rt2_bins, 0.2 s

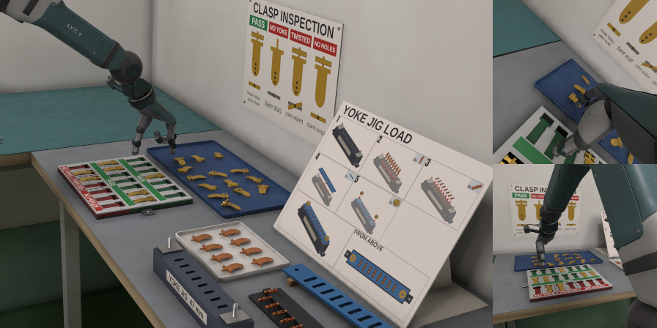R 366 -484 50, -1 14 -99, 43 -89 -13, 57, tips 15 -2 124, 15 96 125, 6 43 74. Base. Camera -1359 -509 672, 93 -11 -35, -10 -99 6

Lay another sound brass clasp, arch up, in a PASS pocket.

0 130 100 128 132 135 131 103 128 128 128 128 128 128 128 128 128 128 128 128
